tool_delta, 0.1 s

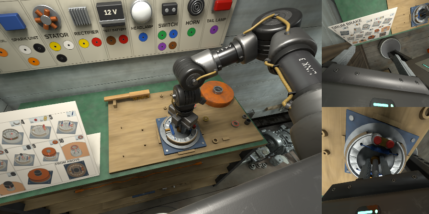R 83 574 357, 0 100 0, 68 0 -74, 26. L -426 133 123, 9 97 20, 96 -4 -26, 110. Base. Head -18 50. Camera 630, 0 77 64, 100 0 0

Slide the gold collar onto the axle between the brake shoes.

R500500500500500500515 L500500500
